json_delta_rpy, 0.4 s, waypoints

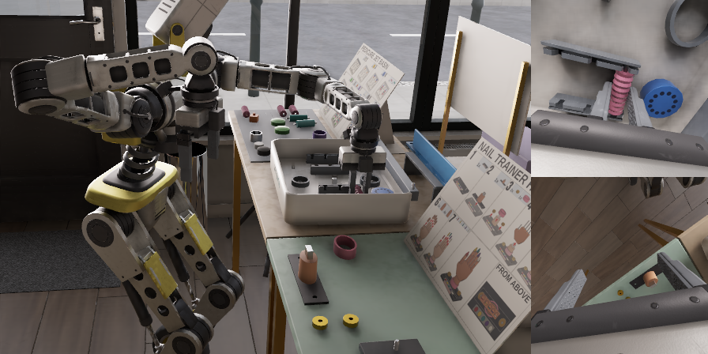R 295 -360 265, 0 0 -100, 0 100 0, 110. L 533 88 48, 0 0 -100, 90 43 0, 24. Base. Camera 765 -1352 740, -29 86 -42, 94 34 4

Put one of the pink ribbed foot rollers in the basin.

{"left": {"position": {"x": 0.0, "y": 0.1, "z": 0.0}, "grip": 0.36}}
